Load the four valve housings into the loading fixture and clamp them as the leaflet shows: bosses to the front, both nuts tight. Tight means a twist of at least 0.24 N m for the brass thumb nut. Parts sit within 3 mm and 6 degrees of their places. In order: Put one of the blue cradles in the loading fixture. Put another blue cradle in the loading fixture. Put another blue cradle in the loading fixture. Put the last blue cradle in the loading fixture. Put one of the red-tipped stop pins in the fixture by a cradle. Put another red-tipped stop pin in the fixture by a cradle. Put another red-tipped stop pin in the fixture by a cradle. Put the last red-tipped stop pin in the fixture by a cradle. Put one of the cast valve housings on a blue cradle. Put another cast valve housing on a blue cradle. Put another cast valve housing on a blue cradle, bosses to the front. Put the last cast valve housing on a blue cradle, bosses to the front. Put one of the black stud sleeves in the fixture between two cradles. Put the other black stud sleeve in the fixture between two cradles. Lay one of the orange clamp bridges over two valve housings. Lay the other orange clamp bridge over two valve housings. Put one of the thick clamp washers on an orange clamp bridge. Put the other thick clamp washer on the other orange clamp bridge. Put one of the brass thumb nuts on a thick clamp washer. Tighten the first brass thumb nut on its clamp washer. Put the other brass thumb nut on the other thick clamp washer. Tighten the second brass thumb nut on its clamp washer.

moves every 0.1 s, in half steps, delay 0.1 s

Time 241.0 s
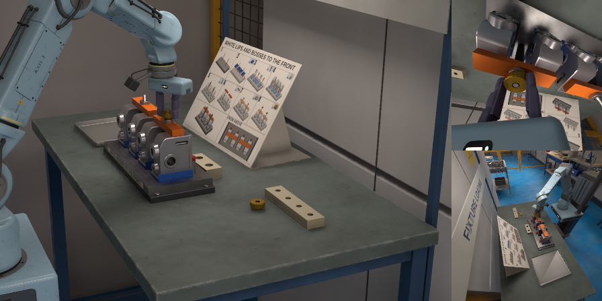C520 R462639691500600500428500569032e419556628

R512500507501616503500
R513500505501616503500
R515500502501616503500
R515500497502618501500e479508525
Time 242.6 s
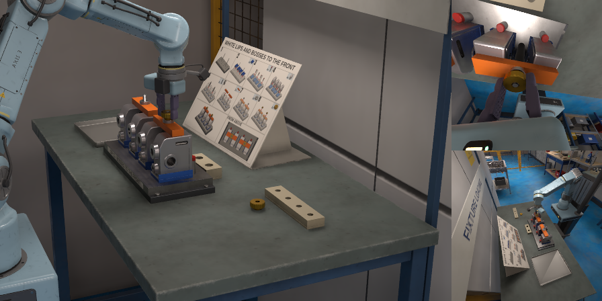C520 R468639685500600500575500434032e402561645

hold
R500498500502504501510
R500498500502504501508
R500500500500502500500
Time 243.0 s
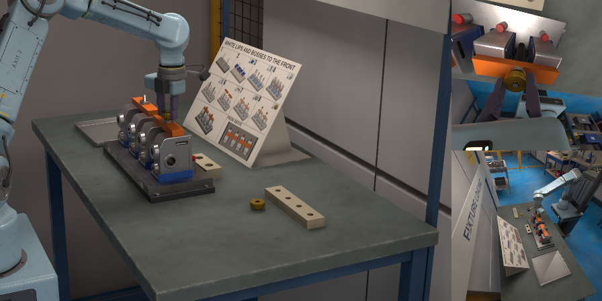C520 R468639685500600500575501433040e402561645

hold
hold
hold
R502476497500496500500
R510454490500486500506
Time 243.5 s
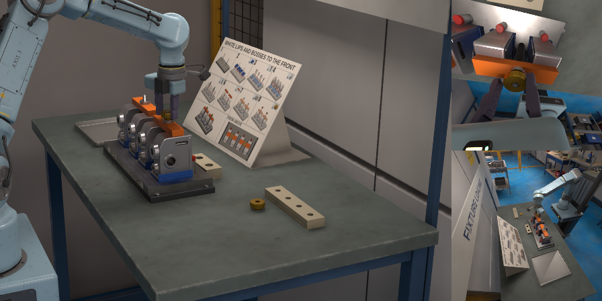C520 R468639685500600500575500433040e402560644

R522450478500464500500
R532466472500442500500
R536490470500426500500
R533514471500418500500
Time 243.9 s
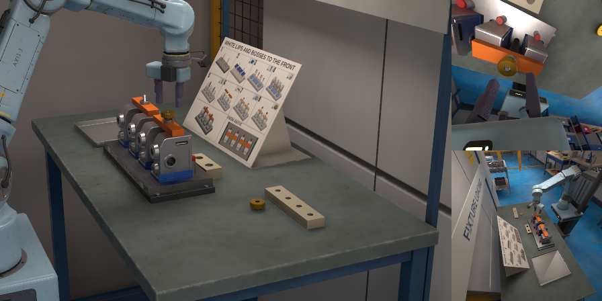C520 R473630680500600500592500460046e407557637

R533526471498412499500
R532528472499412497500
R528528475501412498500
R527530477500412500500
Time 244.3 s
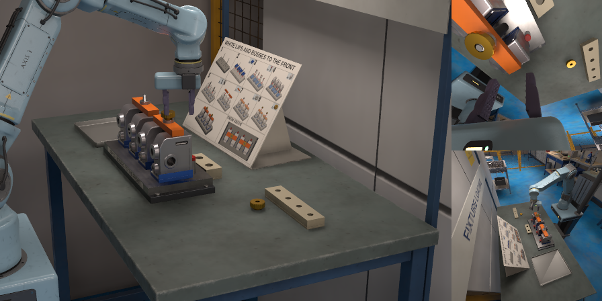C520 R481636673500600500594500533046e415556632

R526528478498412499500
R526528478498412499500
R525528477500412500500
R525530477500410500500
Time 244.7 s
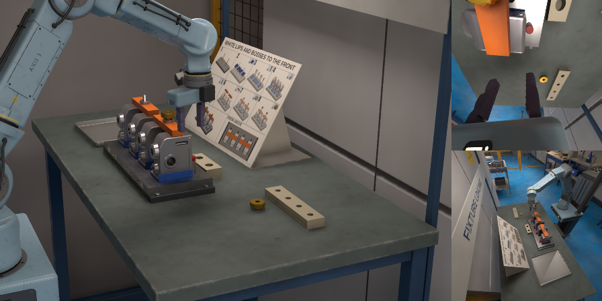C520 R486642669500600500554500584046e423557628

R524528479498412499500
R525528480498410499500
R525528480500412500500
R525528477500410500500
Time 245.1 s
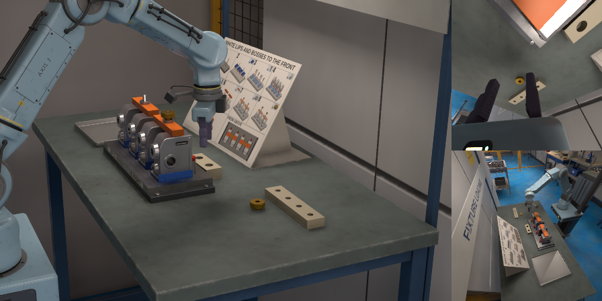C520 R492648664500600500490500599046e431559623

R524528479500412500500
R525530477498410499500
R525530477499410497500
R525528477500410500500
